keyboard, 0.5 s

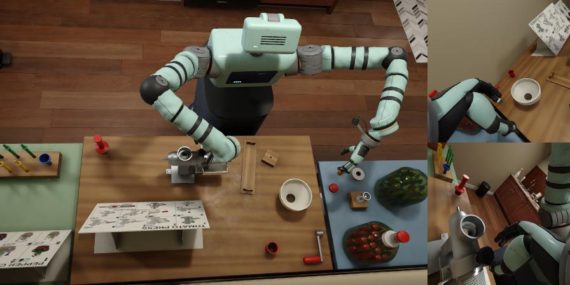R 96 1172 470, 0 100 0, -56 0 83, 35, tips 3 17 103, 18 64 105, 4 64 106. L 626 1144 429, -24 97 7, 29 0 96, 52, tips 13 -7 104, 17 -72 105, 4 -71 105. Base. Camera 2173, 11 92 38, 99 -12 0

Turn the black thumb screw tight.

R> a2 s2 z7 thumb 7 0 0
